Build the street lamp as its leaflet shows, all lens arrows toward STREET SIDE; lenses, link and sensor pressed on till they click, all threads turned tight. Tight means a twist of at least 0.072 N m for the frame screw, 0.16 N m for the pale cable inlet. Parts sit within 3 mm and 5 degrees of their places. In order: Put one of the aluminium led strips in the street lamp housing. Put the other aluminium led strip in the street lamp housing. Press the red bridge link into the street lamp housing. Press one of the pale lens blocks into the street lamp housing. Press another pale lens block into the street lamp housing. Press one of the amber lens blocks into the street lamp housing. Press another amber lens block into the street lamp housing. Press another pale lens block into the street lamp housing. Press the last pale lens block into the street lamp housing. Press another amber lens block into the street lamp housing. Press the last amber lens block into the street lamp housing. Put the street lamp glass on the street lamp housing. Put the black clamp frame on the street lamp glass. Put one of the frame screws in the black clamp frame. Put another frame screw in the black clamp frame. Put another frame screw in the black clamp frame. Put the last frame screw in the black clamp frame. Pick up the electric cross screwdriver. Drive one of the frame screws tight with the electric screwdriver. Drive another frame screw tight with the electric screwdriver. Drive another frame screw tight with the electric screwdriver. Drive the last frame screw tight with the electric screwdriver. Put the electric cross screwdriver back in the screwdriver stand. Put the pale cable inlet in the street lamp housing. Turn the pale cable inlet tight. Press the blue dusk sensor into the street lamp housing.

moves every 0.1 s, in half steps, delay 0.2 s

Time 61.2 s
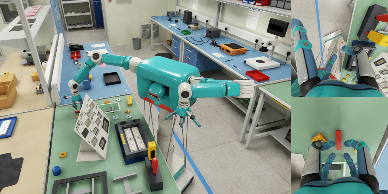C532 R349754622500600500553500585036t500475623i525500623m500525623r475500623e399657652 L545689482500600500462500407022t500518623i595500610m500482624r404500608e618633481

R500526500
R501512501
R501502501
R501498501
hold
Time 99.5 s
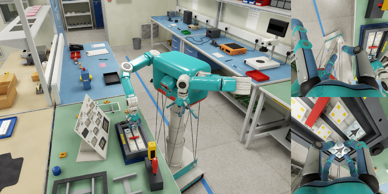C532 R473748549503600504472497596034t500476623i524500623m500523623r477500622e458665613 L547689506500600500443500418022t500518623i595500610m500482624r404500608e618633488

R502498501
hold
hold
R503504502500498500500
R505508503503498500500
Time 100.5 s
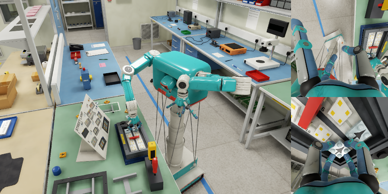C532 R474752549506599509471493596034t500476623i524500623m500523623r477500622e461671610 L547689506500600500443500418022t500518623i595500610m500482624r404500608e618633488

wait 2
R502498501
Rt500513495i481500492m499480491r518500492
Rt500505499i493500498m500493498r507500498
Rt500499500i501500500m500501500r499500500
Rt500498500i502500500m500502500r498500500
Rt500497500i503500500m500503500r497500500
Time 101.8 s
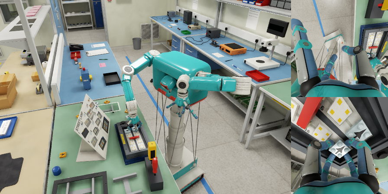C532 R474752550506599509471493596041t500472623i528500623m500526623r476500622e460671611 L547689506500600500443500418022t500518623i595500610m500482624r404500608e618633488

Rm500503500r494500501
R502492501i502500499
R502486501497500500500t500503501i497500500m500498501r499500502
R502484501490500507500t500510501i490500501m500489501r509500502
R500484503482500512500t500511501r510500501
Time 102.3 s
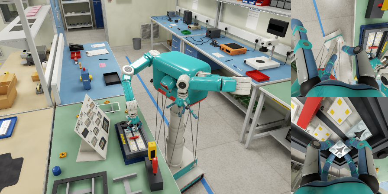C532 R474752550506599509471493596042t500472622i528500623m500527623r474500622e460670611 L547689506500600500443500418022t500518623i595500610m500482624r404500608e618633488

R502488504486500510500t500505500i490500501m500494500r506500500
R502494501t500504499i494500499m500495499r506500499
R503500500t500507497i491500496m500489496r511500496
Rt500502500i498500500m500498500r503500500
R502500501t500505498i491500496m500492496r508500496
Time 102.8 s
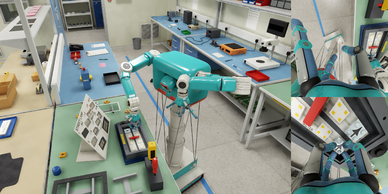C532 R474749550500600500471500596023t500482623i518500624m500518624r481500624e457665613 L547689506500600500443500418022t500518623i595500610m500482624r404500608e618633488

R500502503t500498501i502500501m500504501r497500501
Rm500503501
Ri505500502r496500502
hold
hold
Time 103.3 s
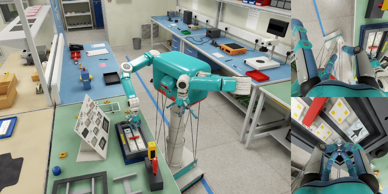C532 R474750550500600500471500596015t500485622i513500622m500514622r486500622e457666613 L547689506500600500443500418022t500518623i595500610m500482624r404500608e618633488

R500500500
R500506500
R502510501
R502512501
R502516501
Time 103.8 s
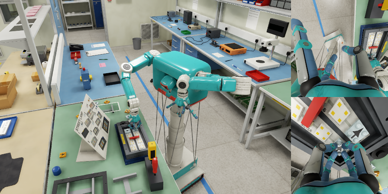C532 R474751550500600500471500596018t500484623i516500623m500516623r484500623e457667613 L547689506500600500443500418022t500518623i595500610m500482624r404500608e618633488

R502518501
R502518501t500499501m500501501
Ri500500501r499500501
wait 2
R500490500t500496501i503500501m500504501r496500501
R500482500t500495501i504500501r495500502
R500472500r497500500
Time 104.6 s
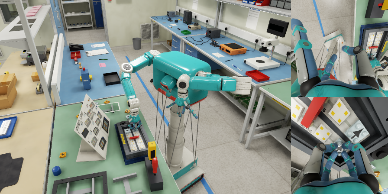C532 R474751550499600499471500596018t500485623i516500623m500516623r484500622e457667613 L548689506500600500443500418022t500518623i595500610m500482624r404500608e618633488

R501466506t500497500i504500500m500503500r497500500
R491454516500504500500t500490499i511500499m500510499r490500499
R479450534500508500500t500490500i511500500m500511500r489500500
R462450561500512500500i509500500
R449454582500516500500t500496500i505500500m500505500
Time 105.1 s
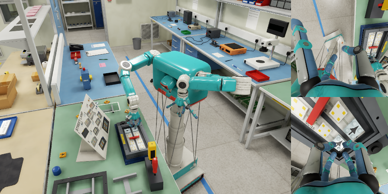C532 R473744551500600500472500596030t500478623i522500624m500521623r479500623e455662615 L548689506500600500443500418022t500518623i595500610m500482624r404500608e618633488

R440466595501520498500
R437478600501520498500
R437488603501520498500
R437494603500520500500
R437498603502518501500e475482598
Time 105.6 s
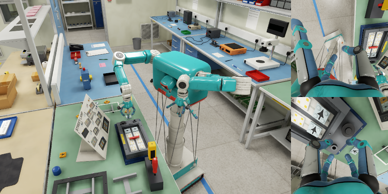C532 R459735572500600499487501599048t500469623i531500623m500530623r470500623e442651636 L547689506500600500443500418022t500518623i595500610m500482624r404500608e618633488

R437498603503518500500e482484598
R437498600501520498500e489488595
R436498601500520500500
R436498601502518501500
R437498603502518501500
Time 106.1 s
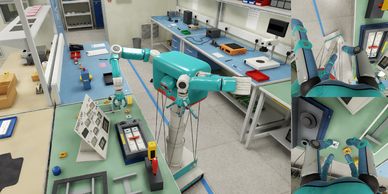C532 R442734599500600500505500600048t500469623i531500623m500530623r470500623e436647663 L547689506500600500443500418022t500518623i595500610m500482624r404500608e618633488

R437498603501520498500
R436498601500520500500
R436498601500520500500
R438502601502518501500e521498564
R440514599502518501500e519502553
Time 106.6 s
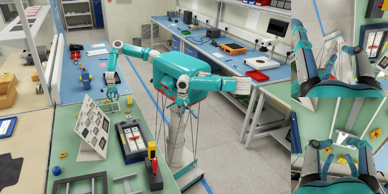C532 R424734626500600500523500597048t500469623i531500623m500530623r470500623e438646688 L547689506500600500443500418022t500518623i595500610m500482624r404500608e618633488

R440528595500520500500e514512542
R445546591500520500500
R453556577500516500500
R471556548502510501500
R488550521
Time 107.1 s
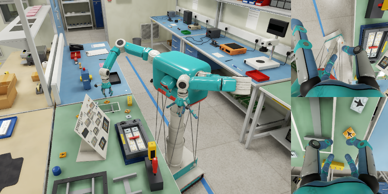C532 R408741652500600500540500592048t500469623i531500623m500530623r470500623e442648702 L547689506500600500443500418022t500518623i595500610m500482624r404500608e618633488

R498530506
R500510503
hold
hold
R501514498
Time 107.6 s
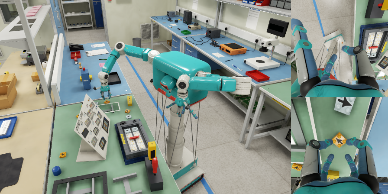C532 R403751658500600501544499590048t500469623i531500623m500530623r470500623e441654702 L547689506500600500443500418022t500518623i595500610m500482624r404500608e618633488

R500534497498500499500
R500544500498502499500
R500542500
R502532501499500502500
R502522501
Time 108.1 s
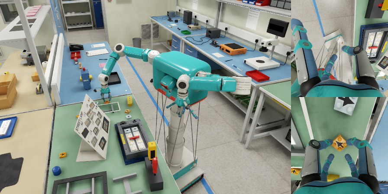C532 R403756658501600500545500590048t500469623i531500623m500530623r470500623e440658699 L547689506500600500443500418022t500518623i595500610m500482624r404500608e618633488

R502512501
R500502500
hold
Rt500504500i495500500m500496500r505500500
Rt500505500m500495500
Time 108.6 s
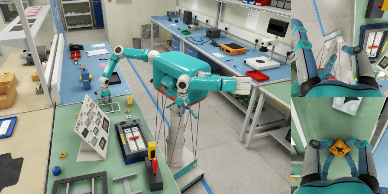C532 R403764658500600500545500589048t500469623i531500623m500530623r470500623e439661698 L547689506500600500443500418022t500518623i595500610m500482624r404500608e618633488

Rt500505500i495500500r506500500
Rt500505500i495500500m500495500r506500500
Rt500505500i495500500m500495500r505500500
Rt500501499i498500499m500499499r502500499
Rt500504498i493500497m500494498r507500497
Rt500505498i492500497m500493497r508500497
Rr508500497
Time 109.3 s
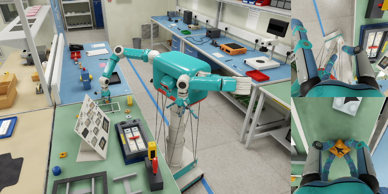C532 R403763658500600499545500589038t500475623i526500624m500526623r475500624e439661698 L547689506500600500443500418022t500518623i595500610m500482624r404500608e618633488

hold
hold
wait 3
R502494501
R502490501
R500482500
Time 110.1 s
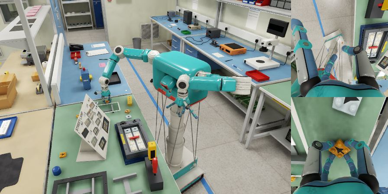C532 R403763658500600500545500589036t500475623i525500623m500525623r476500623e439661698 L547689506500600500443500418022t500518623i595500610m500482624r404500608e618633488

R500472497500502500500
R501456488500510500500e501474498
R501440474500520500500
R502424452500534500500
R503416433500546500500
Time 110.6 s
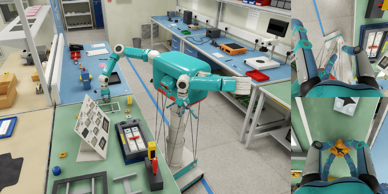C532 R403758657500600499548500588036t500475623i525500623m500525623r476500623e440657699 L547689506500600500443500418022t500518623i595500610m500482624r404500608e618633488

R503420416500554500500
R504434405500558500500
R502456394500558500500
R503476389500558500500
R504490387500554500500e485500404
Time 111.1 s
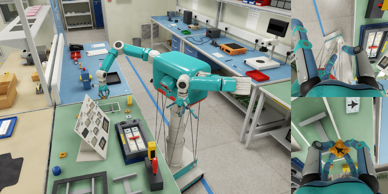C532 R404738638500600499580500561036t500475623i525500623m500525623r476500623e438649691 L547689506500600500443500418022t500518623i595500610m500482624r404500608e618633488

R504496395499550502500
R504498415499540502500
R503498441499528502500
R502496470500516500500
hold
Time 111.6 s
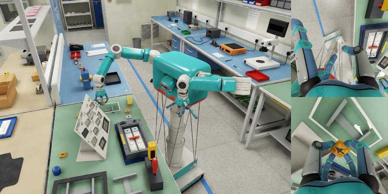C532 R405736611500600500598500518036t500475623i525500623m500525623r476500623e435650668 L547689505500600500443500418022t500518623i595500610m500482624r404500608e618633488

hold
hold
hold
hold
R500498503
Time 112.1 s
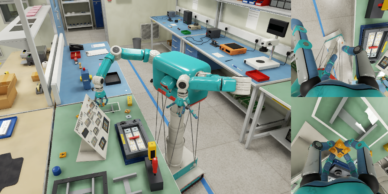C532 R405736607500600500599500511036t500475623i525500623m500525623r476500623e435650664 L547689506500600500443500418022t500518623i595500610m500482624r404500608e618633488

hold
hold
R502498501
hold
hold
B494500500
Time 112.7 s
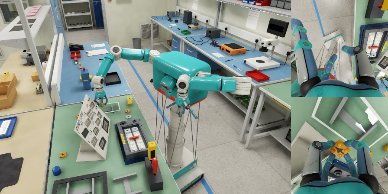C532 R405736607500600500599500511036t500475623i525500623m500525623r476500623e435650665 L547689506500600500443500418022t500518623i595500610m500482624r404500608e618633488

B483500500
B472500500
B461500500
B451500500
B444500500
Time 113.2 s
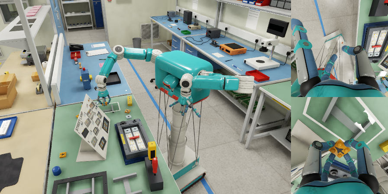C532 R412736612500600500599500511036t500475623i525500623m500525623r476500623e440650669 L554689511500600500443500418022t500518623i595500610m500482624r404500608e623633492

B439500500
B435500500
B433500500
B435500500
B439500500
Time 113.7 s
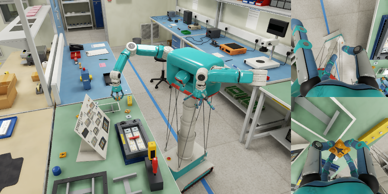C532 R438736630500600500599500511036t500475623i525500623m500525623r476500623e465650686 L580689529500600500443500418022t500518623i595500610m500482624r404500608e648633509

B445500500
B453500500
B464500500
B475500499
B487500500
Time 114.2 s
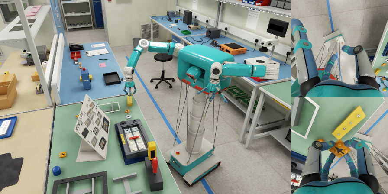C532 R462735647500600499599500511036t500475623i525500623m500525623r476500623e490650704 L605689546500600500443500418022t500518623i595500610m500482624r404500608e673633527

B499500504
B508500514
B517501529
R501498498 L503498500 B525502543
R501498496 B532503552
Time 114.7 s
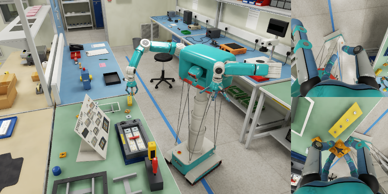C532 R463736645500600500599500513036t500475623i525500623m500525623r476500623e494650705 L608689547500600500445500417022t500518623i595500610m500482624r404500608e678633531

R499500494 B537504558
B542505564
B545507566
L502498499 B546509562
B545510557
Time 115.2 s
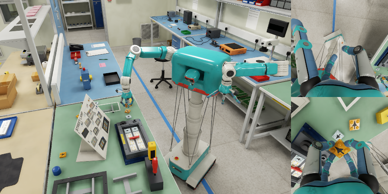C532 R457736603500600500594500534036t500475623i525500623m500525623r476500623e473650666 L619689537500600500463500407022t500518623i595500610m500482624r404500608e692633536

B545512552
B542514545
B538516537
B532517528
B525518516
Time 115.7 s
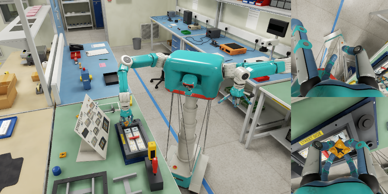C532 R461736540500600500580500561036t500475623i525500623m500525623r476500623e458650610 L636689526500600500493500400022t500518623i595500610m500482624r404500608e704633547

B517519503
R500494506 B509521490
R498494507498500501500 L499496504
R498496507
hold
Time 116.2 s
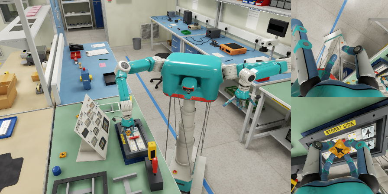C532 R464736521500600500574500567036t500475623i525500623m500525623r476500623e455650585 L639689521500600500501500400022t500518623i595500610m500482624r404500608e707633549

hold
L503498501
hold
hold
hold
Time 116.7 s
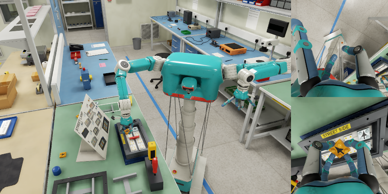C532 R463736523500600499576500566036t500475623i525500623m500525623r476500623e455650588 L637689520500600500499500400022t500518623i595500610m500482624r404500608e705633546

R517506472496518501500 B500500500
R534518443492536503500
R547528419489548504500
R548530416488552507500
R538536437491540505500
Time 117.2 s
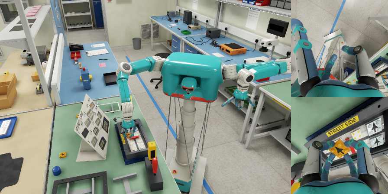C532 R467739515499600496586503551036t500475623i525500623m500525623r476500623e458652583 L637689520500600500499500400022t500518623i595500610m500482624r404500608e705633545

R523542464494522502500
R508528486
R502506499498502501500
hold
R501496502 L503498503
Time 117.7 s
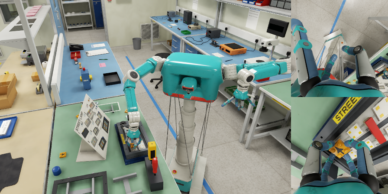C532 R473748503495600492596507528036t500475623i525500623m500525623r476500623e470662572 L637689520500600500499500400022t500518623i595500610m500482624r404500608e705633545

hold
hold
R503510501500498500500
R503522501498496501500
R500522500
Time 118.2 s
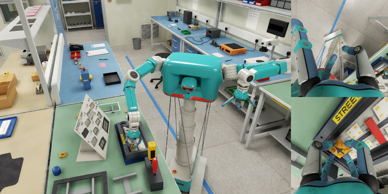C532 R474748503494600492596508528036t500475623i525500623m500525623r476500623e470662572 L637689520500600500499500400022t500518623i595500610m500482624r404500608e705633546

R500512500
R500506500
R500500500
hold
R498496501 L498496501
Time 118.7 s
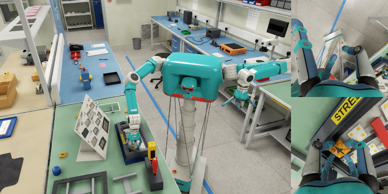C532 R474753503494599491595508529036t500475623i525500623m500525623r476500623e471665571 L638689520500600500499500400022t500518623i595500610m500482624r404500608e705633546

hold
R499498503
Rt500504499i495500499m500496499r505500499
Rt500501500i498500500m500499500r502500500
Rt500499500i501500500m500501500r499500500
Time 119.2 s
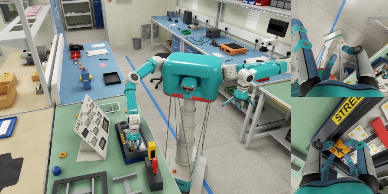C532 R474753503494599491595508530036t500475623i525500623m500525623r476500623e471666571 L637689520500600500499500400022t500518623i595500610m500482624r404500608e705633546

Rt500498500i502500500m500502500r498500500
Rt500497500i503500500m500503500r496500500 L501498502
Rr497500500
Rt500498500m500501500r497500500
Rr496500500
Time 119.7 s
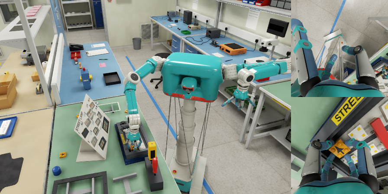C532 R473753503494599491595508530041t500473623i528500624m500528623r475500623e471666571 L637689520500600500499500400022t500518623i595500610m500482624r404500608e705633546

hold
Rt500498500r495500501
Rr495500501
R500492500r495500501
R500486500502500499500t500504500i494500499m500496500r501500501
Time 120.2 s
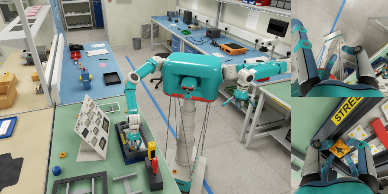C532 R473753503494599491595508530043t500472623i529500624m500528623r474500623e471665571 L637689521500600500499500400022t500518623i595500610m500482624r404500608e705633546

R498482501511500494500t500512500i487500499m500488500r511500500
R498484501519500489500
R499490503514500491500t500506497i489500496m500490496r511500496
R501496502505500496500t500502500i497500500m500497500r503500500
Rt500504499i495500498m500494498r506500498
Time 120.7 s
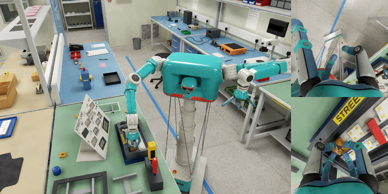C532 R473750503500600499595501530024t500482623i519500623m500519623r481500623e473667570 L637689520500600500499500400022t500518623i595500610m500482624r404500608e705633546

R501500502t500510496i488500494m500487494r513500494
R501500502t500501501i500500501m500500501r500500501
R501502502t500502499i496500499m500496499r504500499
Rt500495503i507500504m500507504r493500504
hold
